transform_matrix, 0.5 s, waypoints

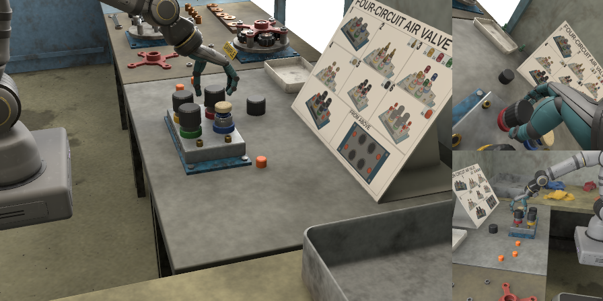R 512 37 102, -1 0 -100, 99 -11 -1, 54, tips 13 6 105, 20 73 105, 5 72 105. Base. Camera 253 -1029 562, 22 84 -49, 96 -27 -2
matrix: 0.105 0.994 -0.007 0.512 0.994 -0.105 0.002 0.037 0.001 -0.008 -1.000 0.102; gripper: 0.054; thumb: 0.013 0.006 0.105; index: 0.020 0.073 0.105; middle: 0.005 0.072 0.105
base: 0.000 0.000 0.000

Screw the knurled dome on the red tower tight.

matrix: -0.715 0.699 -0.003 0.514 0.699 0.715 0.000 0.037 0.002 -0.002 -1.000 0.103; gripper: 0.055; thumb: 0.013 0.005 0.105; middle: 0.005 0.073 0.105
